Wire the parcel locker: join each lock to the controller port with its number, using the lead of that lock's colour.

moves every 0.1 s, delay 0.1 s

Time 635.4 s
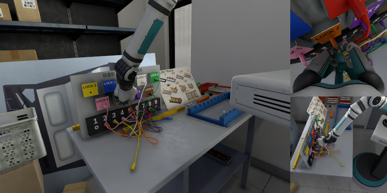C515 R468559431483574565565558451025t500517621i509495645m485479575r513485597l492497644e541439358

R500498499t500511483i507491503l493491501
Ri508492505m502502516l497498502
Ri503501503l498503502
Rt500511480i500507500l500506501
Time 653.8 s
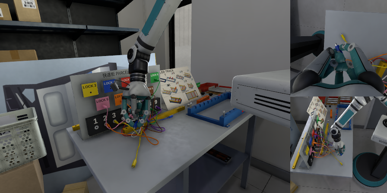C515 R482560369489591459520542588026t500517621i512500646m485479575r513485597l489499646e550430358

R461518499495520503500
R463517501496521506500
R467514503496524507500
R472512503496526506500
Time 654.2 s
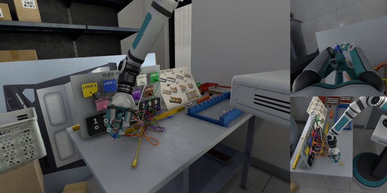C515 R464569368474586457544550575025t500516621i512500646m485479575r513485597l489499646e542440361

R474511504497526505500
R474511506497526504500
R473512511497526504500
R474512516497526504500
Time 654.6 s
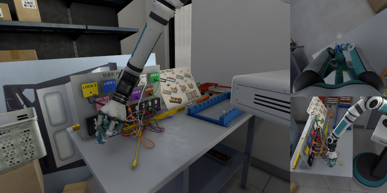C515 R450574370453582466565558550026t500517621i512500646m485479575r513485597l489500645e538445360

R480510522501525502500
R489508524504525499500
R497504522506525497500
R504502519507525496500
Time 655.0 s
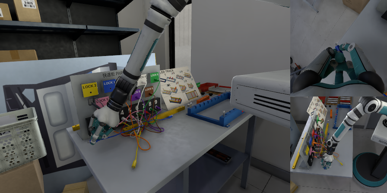C515 R440579379442581486578559521026t500517620i512500646m485479575r513485597l489500645e535449359

R506501516508525495500
R506500514509525495500
R505500513509524496500
R506501512508523497500
